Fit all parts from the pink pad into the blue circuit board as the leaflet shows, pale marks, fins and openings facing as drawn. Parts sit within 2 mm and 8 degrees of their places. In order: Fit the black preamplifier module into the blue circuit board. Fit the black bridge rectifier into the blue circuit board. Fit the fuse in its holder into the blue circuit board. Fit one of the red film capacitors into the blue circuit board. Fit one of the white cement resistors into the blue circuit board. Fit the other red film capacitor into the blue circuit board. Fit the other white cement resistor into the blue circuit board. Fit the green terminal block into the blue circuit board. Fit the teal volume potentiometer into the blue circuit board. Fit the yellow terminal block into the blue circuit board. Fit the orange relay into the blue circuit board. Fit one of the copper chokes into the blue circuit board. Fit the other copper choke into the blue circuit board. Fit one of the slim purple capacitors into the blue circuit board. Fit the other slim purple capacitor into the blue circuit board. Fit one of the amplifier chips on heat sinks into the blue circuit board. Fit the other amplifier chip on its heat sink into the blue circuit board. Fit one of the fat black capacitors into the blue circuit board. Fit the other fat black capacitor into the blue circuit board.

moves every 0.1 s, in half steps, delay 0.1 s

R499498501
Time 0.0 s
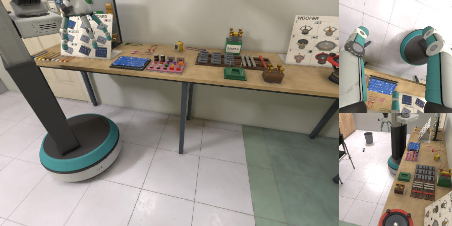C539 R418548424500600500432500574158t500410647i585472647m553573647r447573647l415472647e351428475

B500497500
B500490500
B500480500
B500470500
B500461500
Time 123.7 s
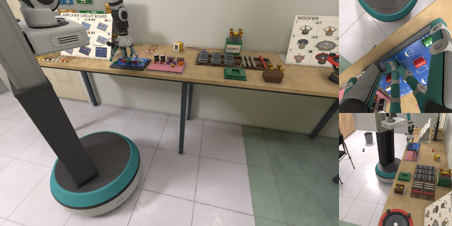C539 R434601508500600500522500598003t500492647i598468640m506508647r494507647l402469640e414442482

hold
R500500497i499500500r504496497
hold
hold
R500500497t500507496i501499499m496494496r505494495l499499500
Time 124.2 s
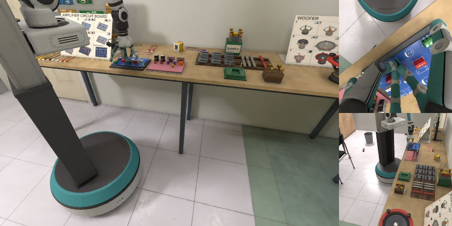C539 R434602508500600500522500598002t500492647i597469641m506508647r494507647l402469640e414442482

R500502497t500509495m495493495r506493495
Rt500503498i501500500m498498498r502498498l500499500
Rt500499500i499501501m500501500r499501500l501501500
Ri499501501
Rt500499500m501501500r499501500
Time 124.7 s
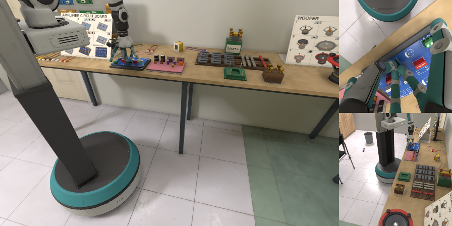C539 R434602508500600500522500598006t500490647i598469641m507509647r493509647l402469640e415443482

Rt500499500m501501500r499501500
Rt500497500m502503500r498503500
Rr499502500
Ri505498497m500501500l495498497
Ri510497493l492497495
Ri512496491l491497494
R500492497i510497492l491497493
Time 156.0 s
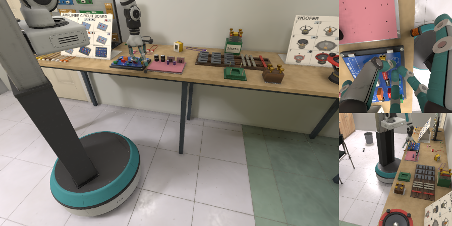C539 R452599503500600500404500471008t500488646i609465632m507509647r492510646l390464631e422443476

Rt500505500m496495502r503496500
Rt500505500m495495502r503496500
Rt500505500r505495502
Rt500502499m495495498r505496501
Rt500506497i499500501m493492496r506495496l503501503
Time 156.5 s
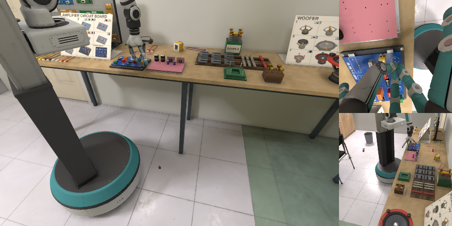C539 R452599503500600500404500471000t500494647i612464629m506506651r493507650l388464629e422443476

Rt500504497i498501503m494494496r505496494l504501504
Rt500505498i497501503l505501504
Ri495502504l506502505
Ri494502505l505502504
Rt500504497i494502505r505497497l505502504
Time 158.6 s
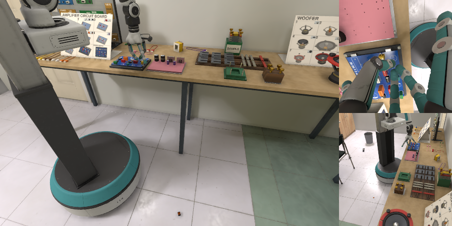C539 R453593499501600500402501483015t500481646i609464632m507510647r490511646l391465632e419437469

R522490386500586500500m504505500l498499498
R525498372499596501500t500501500i501500499m502502500
R525498366500602500500t500501500
R524500363500604500500m500499500r501500500
R524500363497604500500t500501500
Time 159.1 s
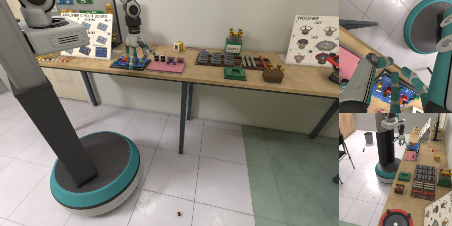C539 R459591464500600501428499569025t500479646i613463629m512517646r488515647l388463630e423434451

R526500365497604500500
R526500368497600500500
R523500379497592500500t500501500m499499500
R518498399497576500500
R512498429499554499500
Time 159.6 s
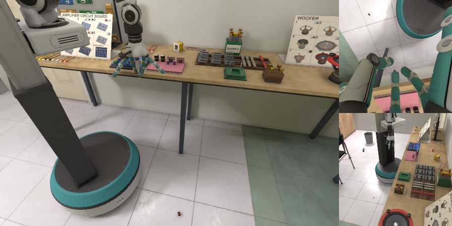C539 R465591434500600501500499600023t500480646i613463629m512516647r489515647l388463630e426435434

R507498457499532499500m500499500
R504500482
R501500496499504501500
hold
hold
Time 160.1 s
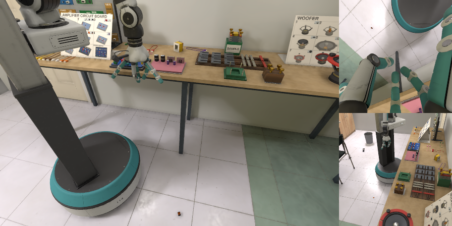C539 R467591426500600500521500598022t500481646i613463629m511515647r489515647l388463630e426435431

hold
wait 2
R499500501
hold
hold
R507506490500504500500r500501500
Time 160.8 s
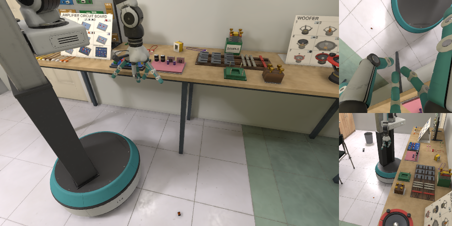C539 R467591426500600500521500598022t500481646i613463629m511515647r489515647l388463630e426435431

R518512475500512500500
R534524452500524500500
R550536429500534500500
R564548412500544500500
R572552400499550499500
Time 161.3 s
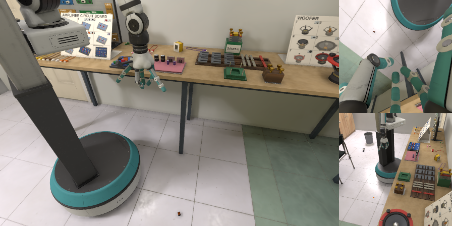C539 R478599412499600501545500589023t500481646i613463629m511515647r489516647l388463630e437444422

R575554397499552499500
R575554397499552499500
R575554397499552499500
R575554397499552499500
R575554397499552499500
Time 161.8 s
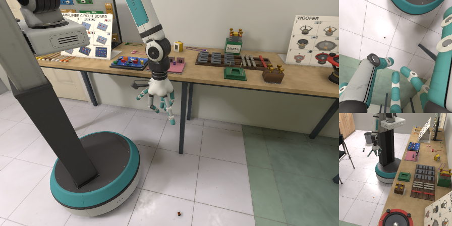C539 R497613386499600501579500562023t500481646i613463629m511515647r489516647l388463630e449465405

R574552399499552499500
R567546409499548499500
R559540423499540499500
R540528447499528499500
R525516468499516499500
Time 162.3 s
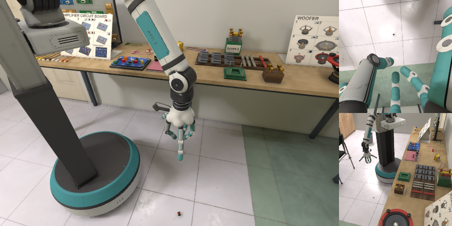C539 R515627361499600501598501522023t500481646i613463629m511515647r489516647l388463630e455489395

R511504486499508499500
hold
hold
hold
hold
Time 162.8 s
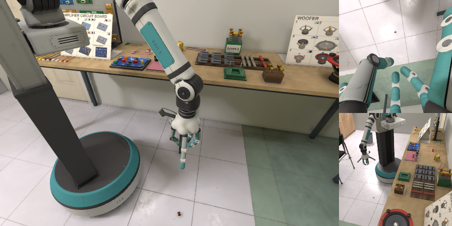C539 R517627359500600500598500518023t500481646i613463629m511515647r489516647l388463630e455492394

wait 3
R499500501
R499506501e500510500
R499516501e500520500
R499528501e500530500
R499536501e501538499
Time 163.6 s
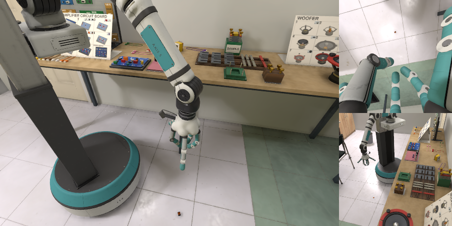C539 R517631360500600500598500518023t500481646i613463629m511515647r489516647l388463630e455495394

R499544501e501544499
R500536500e500538500
R497532500e500536500
R497534500e499536499
R497534500e500538500
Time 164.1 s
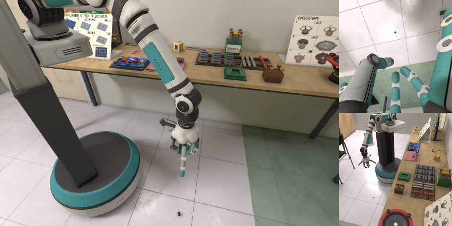C539 R517642360500600500598500518023t500481646i613463629m511515647r489516647l388463630e455506394

R500534500e500538500
R499532501e500536500
R499532501e500534500
R499530501e500534500
R499532499e500536500
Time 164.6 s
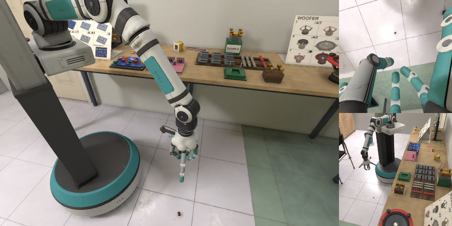C539 R517652360500600500598500518023t500481646i613463629m511515647r489516647l388463630e455515394

R499534499e499538499
R499536501e500538500
R499532501e500534500
R499528501e500530500
R497528500e500530500
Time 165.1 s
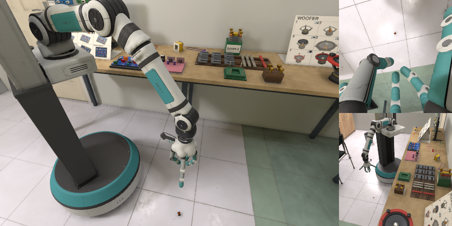C539 R517661360500600500598500518023t500481646i613463629m511515647r489516647l388463630e455525394

R499528501e499532499
R499532501e500536500
R499534501e500536500
R499528499e500532500
R499530499e499534499
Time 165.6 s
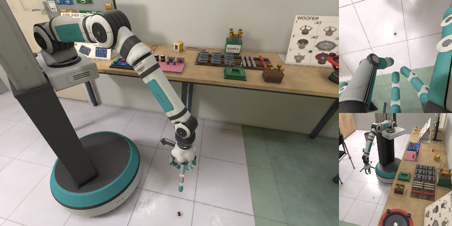C539 R517670360500600500598500518023t500481646i613463629m511515647r489516647l388463630e455533394

R499532501e500536500
R499534501e500538500
R500534500e500538500
R499534499e500538500
R500532500e497534500
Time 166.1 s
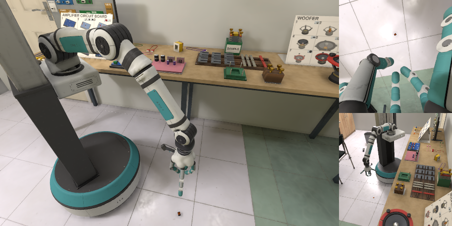C539 R517679359500600500598500518023t500481646i613463629m511515647r489516647l388463630e455543394

R499526501e499530501
R499516501e499520501
hold
R500500500
hold
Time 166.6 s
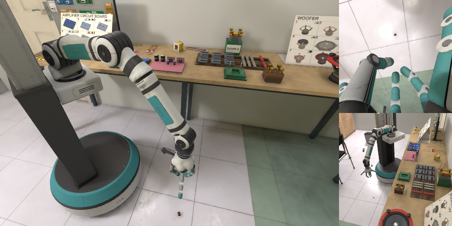C539 R517683360500600500598500518023t500481646i613463629m511515647r489516647l388463630e455547394

hold
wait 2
R497502500e500504500
R497506500e500510500
R500514500e497516500
R500520500e500524500
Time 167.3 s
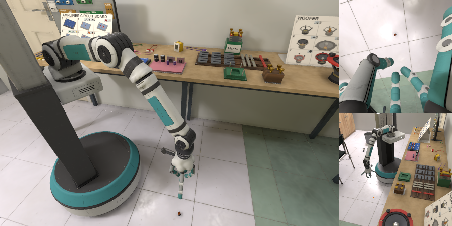C539 R517685359500600500598500518023t500481646i613463629m511515647r489516647l388463630e455549394

R499526501e500528500
R499532501e500534500
R499538501e500540500
R500544500e500546500
R500548500e499548499
